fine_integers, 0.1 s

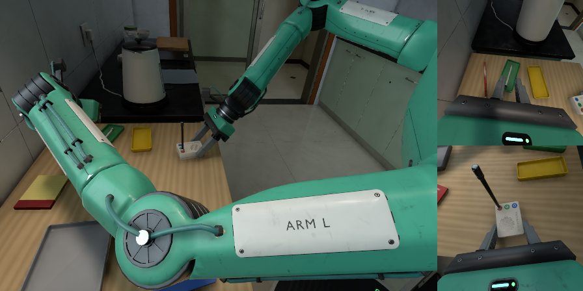R 621 21 822, 43 48 -77, 75 -66 0, 54. L 863 180 913, 42 -65 -63, -85 -53 -2, 22. Camera 294 540 1255, 36 -74 -57, -87 -48 7
62063,2122,82238,-24767,-11169,-9022,5404,86347,17965,91250,21954,-12369,10652,2235

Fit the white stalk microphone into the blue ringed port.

62222,2093,82245,-24355,-11757,-8858,4415,87769,16590,88138,22294,-12417,10200,2234
